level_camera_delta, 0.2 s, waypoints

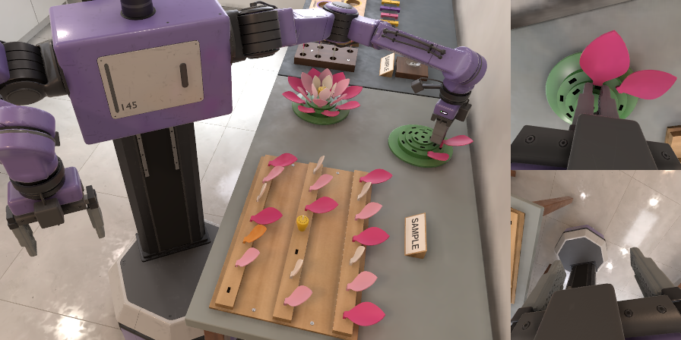R -297 607 460, 0 100 0, -94 0 -35, 94. L 483 790 928, 0 100 0, -59 0 -81, 11. Base. Camera 840, 1 70 71, 100 -1 0

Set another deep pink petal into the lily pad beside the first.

R500500500 L500507500500500500496 B500500500
